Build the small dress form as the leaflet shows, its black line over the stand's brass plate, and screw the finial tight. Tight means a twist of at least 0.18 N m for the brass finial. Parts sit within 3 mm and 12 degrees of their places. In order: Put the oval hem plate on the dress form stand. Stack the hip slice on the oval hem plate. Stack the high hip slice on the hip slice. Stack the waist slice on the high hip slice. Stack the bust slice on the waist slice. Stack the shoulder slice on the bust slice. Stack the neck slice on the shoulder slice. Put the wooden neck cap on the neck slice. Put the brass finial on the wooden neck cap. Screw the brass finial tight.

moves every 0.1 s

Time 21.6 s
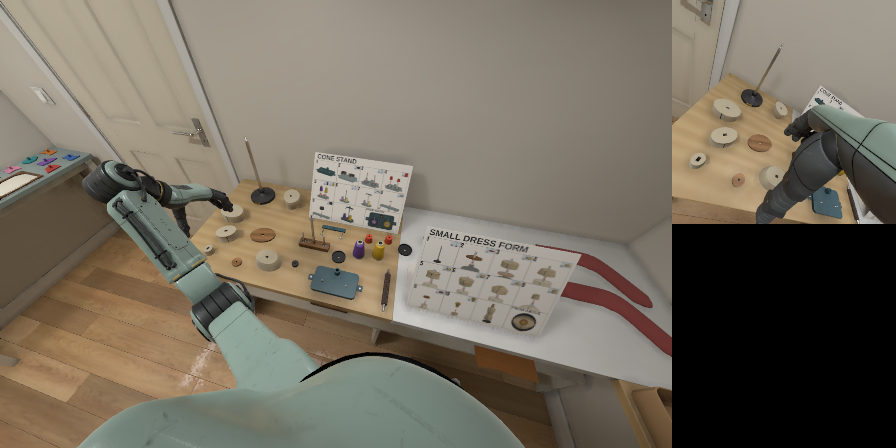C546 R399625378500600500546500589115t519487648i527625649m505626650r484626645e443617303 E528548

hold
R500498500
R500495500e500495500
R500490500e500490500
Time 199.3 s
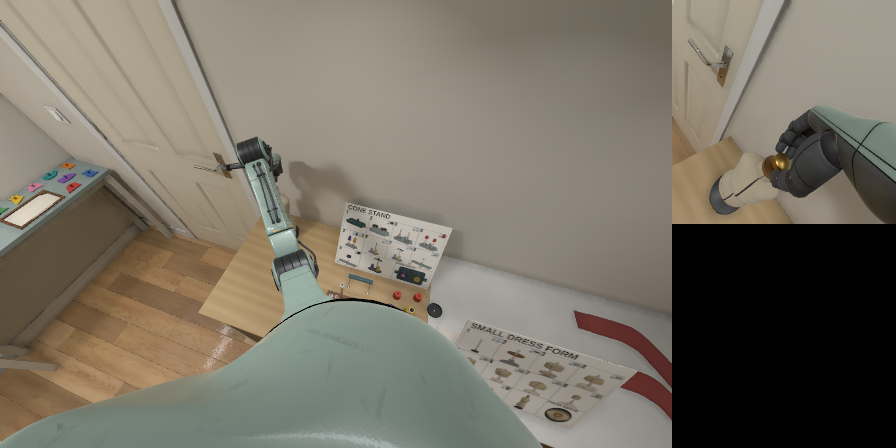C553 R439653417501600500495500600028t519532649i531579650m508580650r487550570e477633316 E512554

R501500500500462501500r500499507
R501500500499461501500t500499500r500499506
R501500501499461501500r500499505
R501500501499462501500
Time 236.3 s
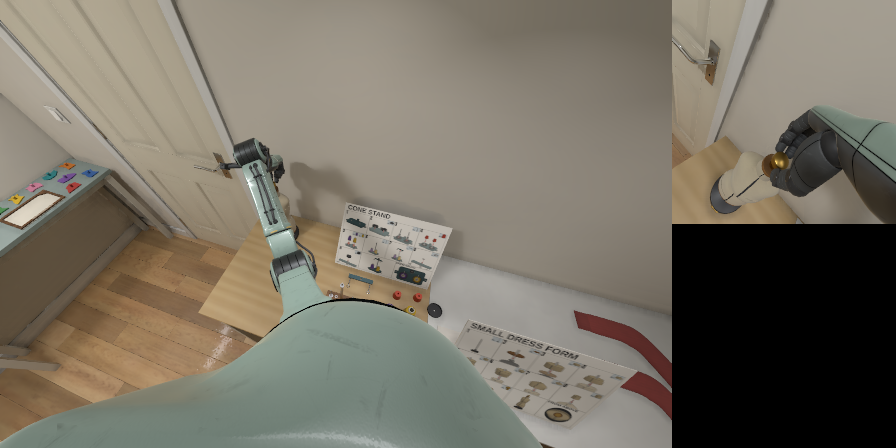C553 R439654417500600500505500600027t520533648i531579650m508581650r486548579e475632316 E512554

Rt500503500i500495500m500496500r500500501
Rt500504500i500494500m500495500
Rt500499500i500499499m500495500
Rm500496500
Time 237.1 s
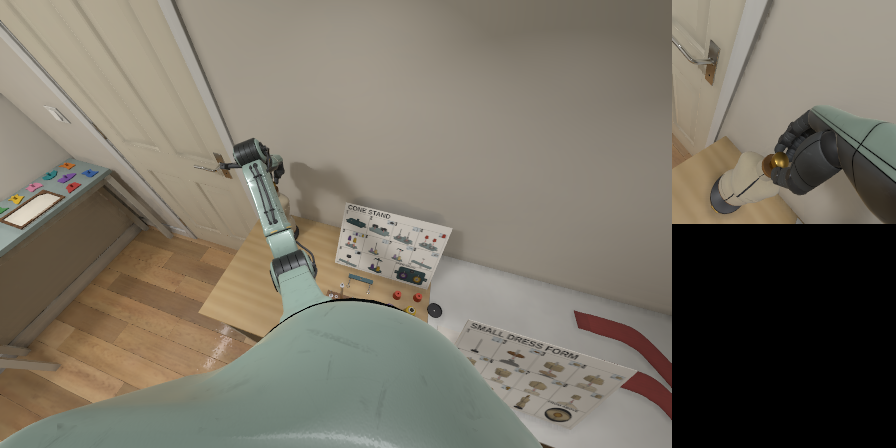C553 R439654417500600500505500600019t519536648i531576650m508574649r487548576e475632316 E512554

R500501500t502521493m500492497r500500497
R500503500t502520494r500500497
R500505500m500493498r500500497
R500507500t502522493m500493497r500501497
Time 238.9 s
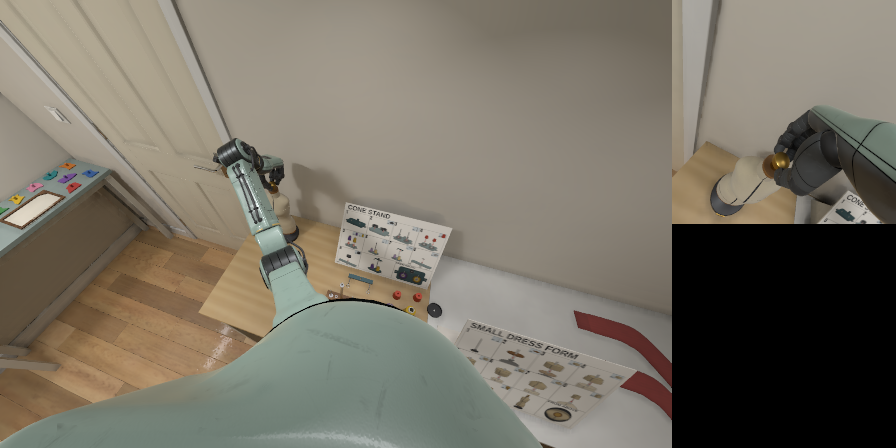C553 R439654417499600501538499592018t514537648i532575650m508574649r487552567e469629317 E512554

R500506500499503499500t503505499i499497499m500498499
R500506500499505499500t500499500i500501500m500501500
R500505500499507500500
R500502500499508500500m500501500
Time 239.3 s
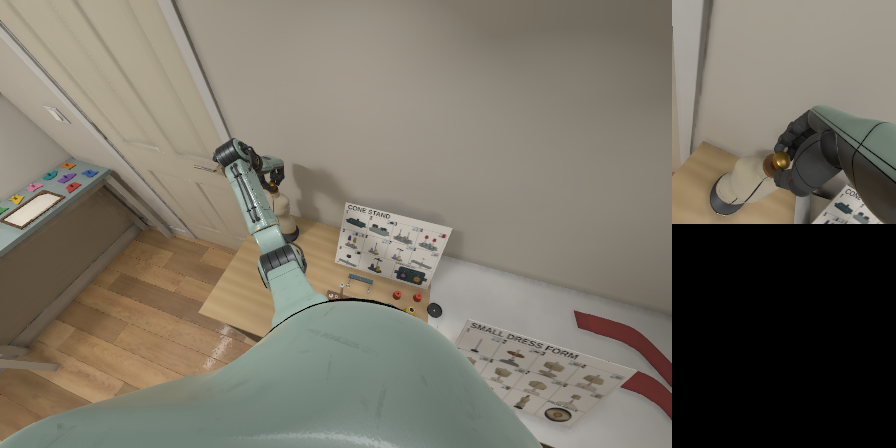C553 R439655417500600500544500590022t514535648i532577651m508576649r487552567e468628317 E512554

R500497500500509500500t500499500i499500500m500501500
R500493500500509500500t500498500i500503500m500503500
R501485500t502494500i499508499m500508500r500499503
R502478499t504490500i499512499m500511500r500499506
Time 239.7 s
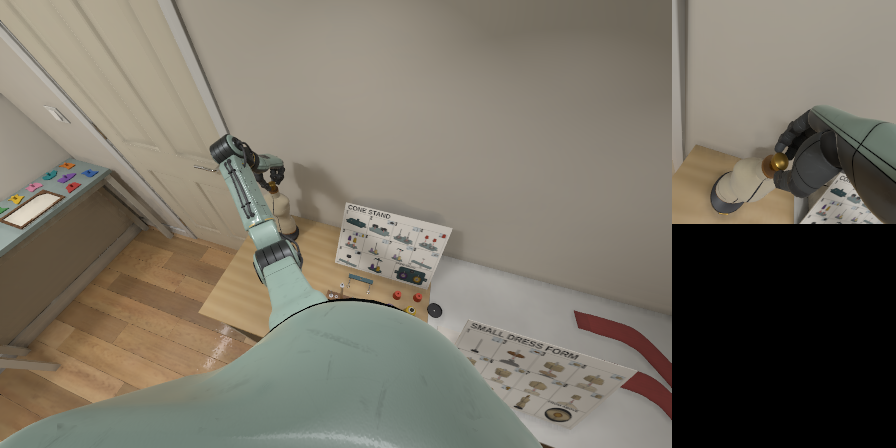C553 R439653417500600500554501584025t514534648i532579651m508578649r487552567e466625319 E512554

R504479494502498502500t504492500i499509499r500499507
R506483488503496505500t503495500i500504500r500499507
R509492480504493508500r500499506
R511500475505491511500t501500501r500498505
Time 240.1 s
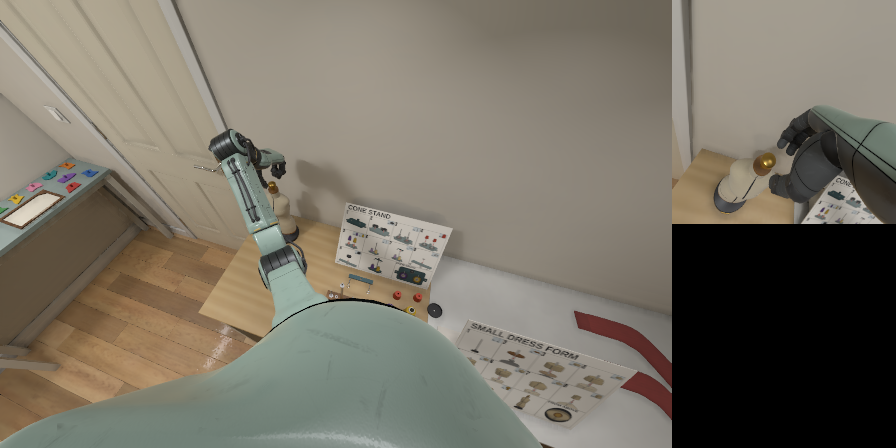C553 R441645412492600504548500587044t518525648i531588650m508588649r487550577e470631315 E512554

R514502471505491513500i500499500
R515498470505491513500
R515497469505491513500t501500500
R515497469505492513500
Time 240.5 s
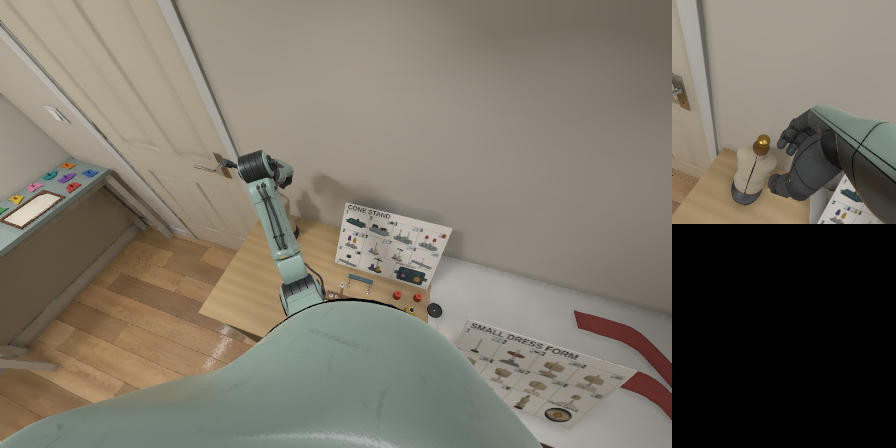C553 R446644399473596510536500593044t519525649i531588650m508588649r487548580e482645302 E512554

R514497471504493512500
R511497475503494510500
R506499484501496506500
hold
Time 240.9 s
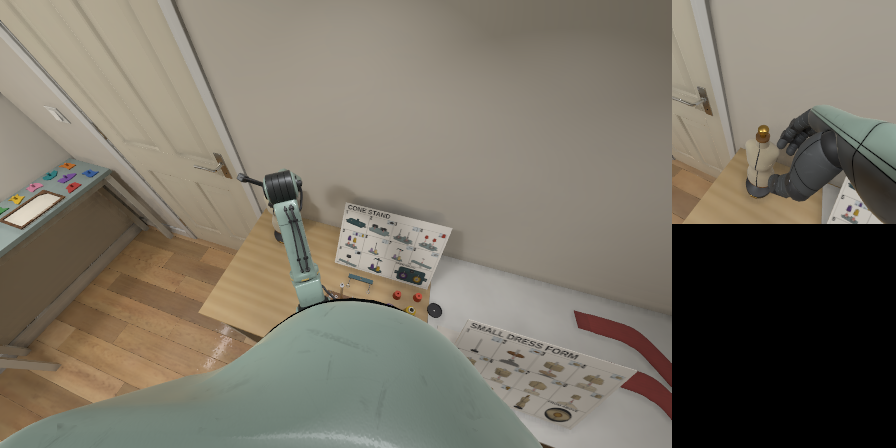C553 R451643389459590512528500596044t519525649i531588650m508588649r487548580e490652293 E512554

hold
hold
R497501509499496496500t500501500i500499500
R493501518498492492500i500501500
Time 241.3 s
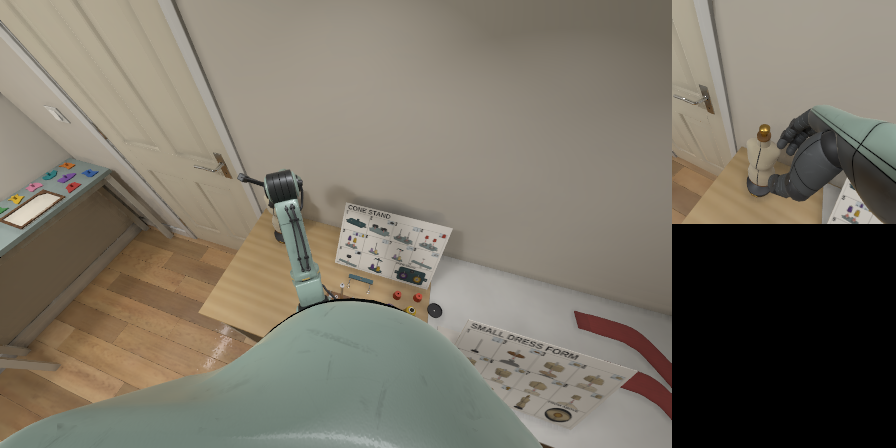C553 R450643391460591510525500597044t519525649i531587650m508588649r487548580e490651294 E512554

R490502524498490490500t501506499i500498500m500498500r500500499
R488503526498489489500t500501500i500499500m500499500r500500501
R488503526499488489500i499500500m501500500r500500501
R489503524500488489500t500507499i499497499m500497499r500500499
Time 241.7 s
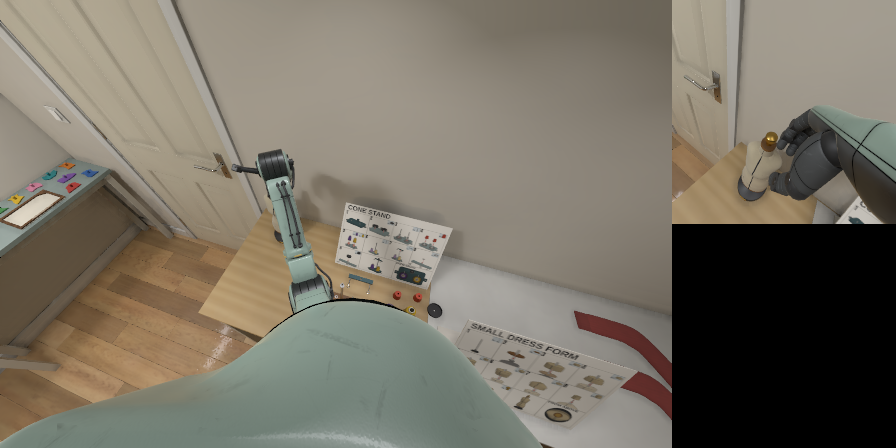C553 R446645401475597502509501600040t520527649i531586650m508587649r487548580e485643305 E512554

R489502524500488488500t500501500i500499500m500499500r500501500
R489500525500488488500t500502500
R489498525501488489500t500506499i500497500m500497500r500500498
R490499524502489491500t500498500i500501500m500501500r500499500
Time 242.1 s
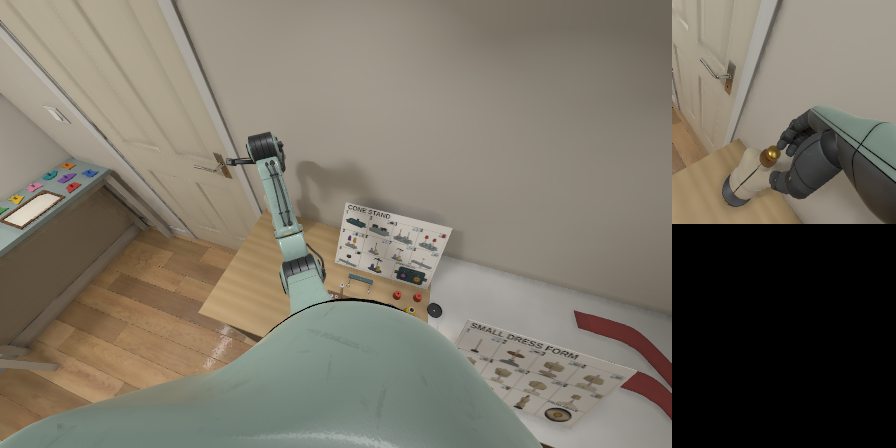C553 R442645412492600498490501599035t520531648i531585650m508585649r487549579e480634316 E512554

R493508517502492493500i500500501m500500501
R496519510502495496500i500501501r500500501
R498522504502497498500
R499518501m500499500
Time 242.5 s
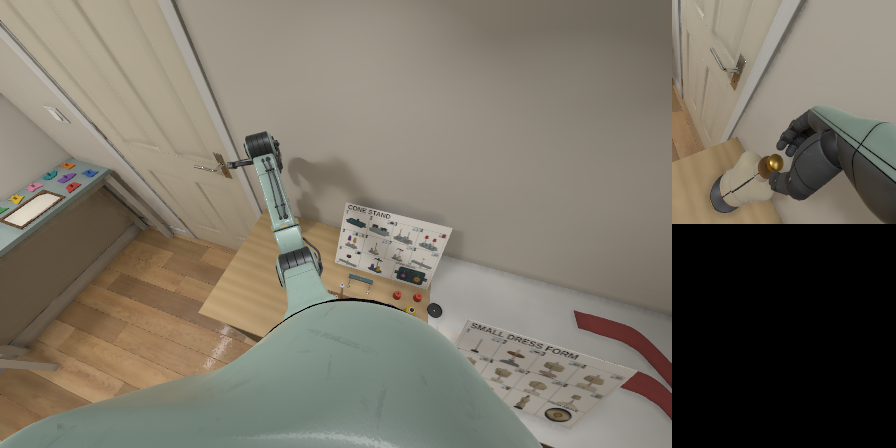C553 R440651417500600499481501598037t520528648i530585650m508585650r487548579e478632317 E512554

R500511500
hold
hold
hold
hold
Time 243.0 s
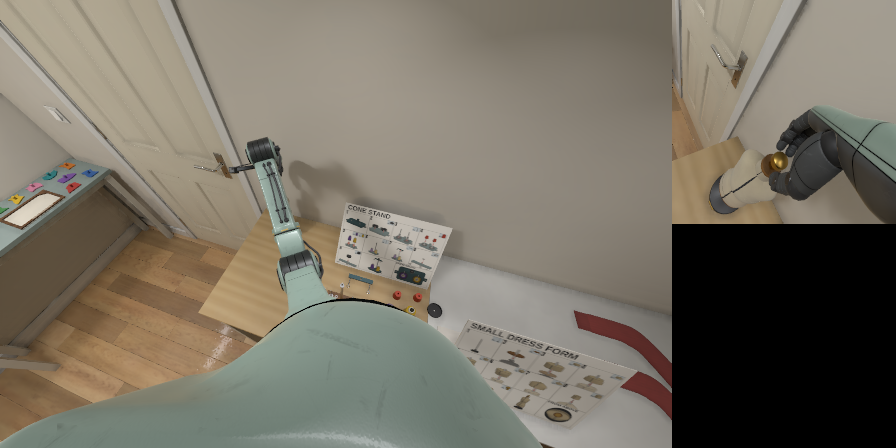C553 R440654417500600500481500598037t520528648i530585650m508585650r487548579e479633316 E512554

R500499499i500497500m500498500
R499499499t500504501i500494500m500494500
Rt500507501i500491500m500491500
Rt500510500
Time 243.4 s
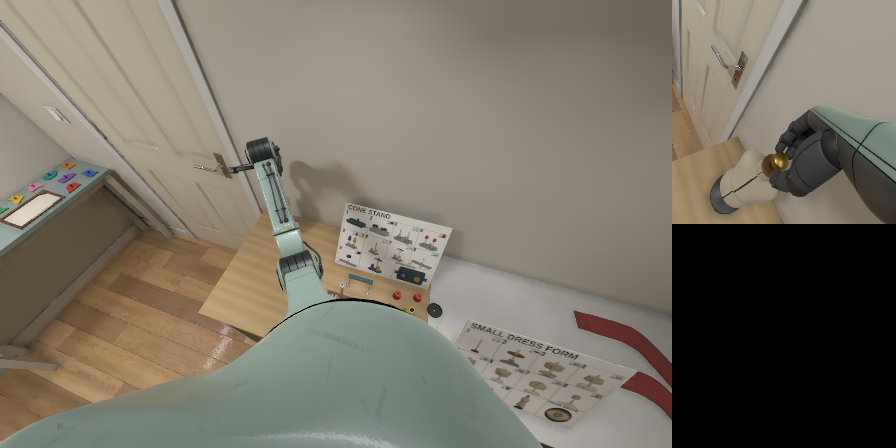C553 R439654417500600500481500598026t520533649i531578651m508578650r487548579e478633316 E512554

Rt500505500i500493500m500494500
Rt500500499i500497499m500499500
Rt501512496i499491497m500495497r500500499
Rt502523492i498487495m500490495r500500496
R501501499t503529491i498484495m499488495
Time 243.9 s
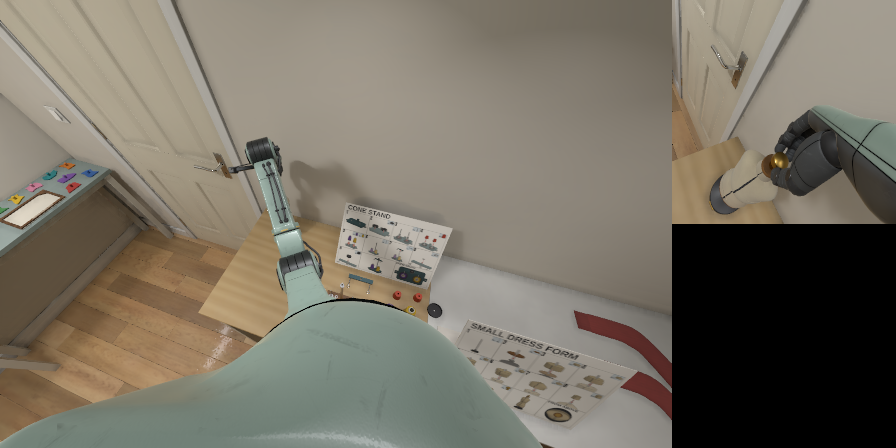C553 R439654417500600500481500598020t520536648i531576650m508574649r487548578e479633316 E512554

R501502500t503530489i497483494m499488495r500500496
R500504500t502522493i498486496m499492497r500500497
R500506500499501500500t502522493r500500497
R500507500499505500500t503524492i498485495m500492497r500501497
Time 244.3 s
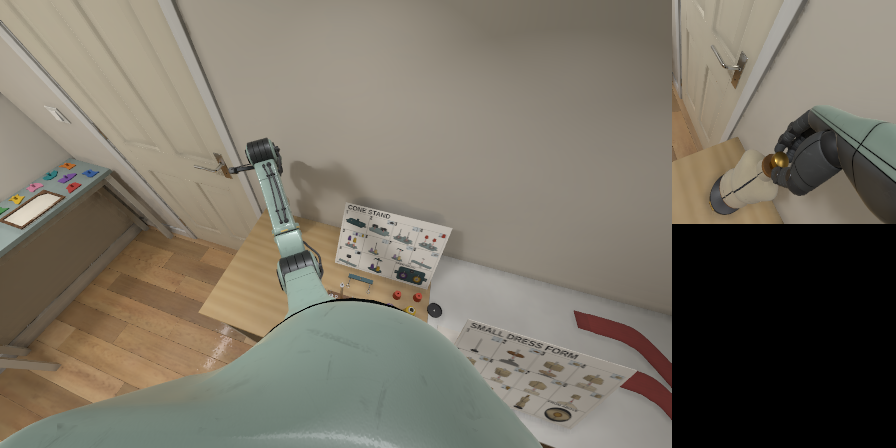C553 R439654418500600500481500598019t519537648i532576650m507573649r487548573e478633317 E512554

R500507500500509500500t503526491i497484494m500491496r500501497
R500507500500511500500t503525492i497484495r500501497
R500507500499512499500i497485495r500501497
R500506500499512499500t505524492
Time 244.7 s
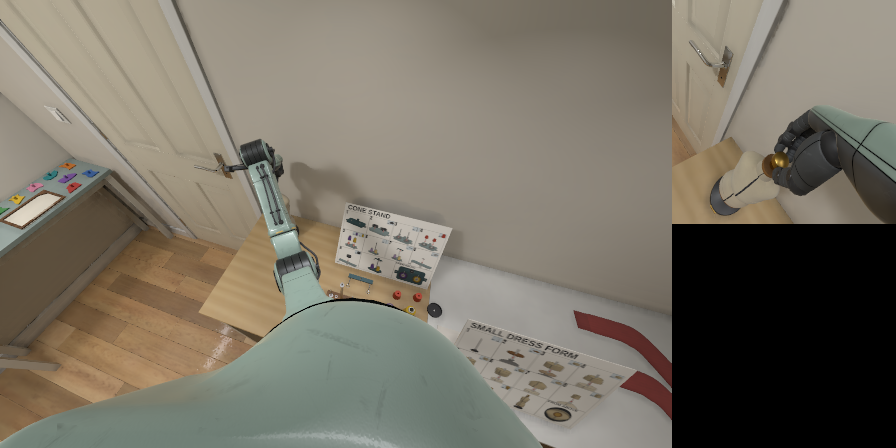C553 R439654418500600501497499600018t517537648i532576650m507573649r487550570e476633316 E512554

R500506500499511500500
R501506500499511500500t508523492r500502499
R501506500499511499500
R501506500500508499500
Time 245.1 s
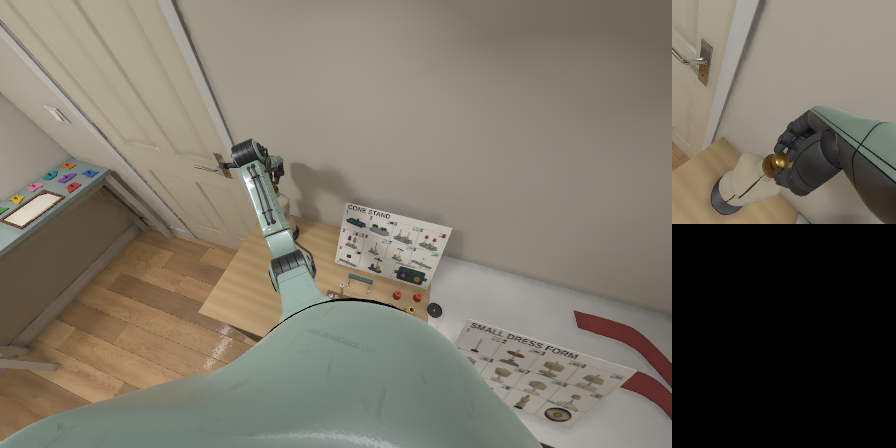C553 R439654417499600500513500599017t515538647i532575650m507574649r487552568e474632316 E512554

Rt511523493
hold
R501506500
Rt510518495i497489497m500493497
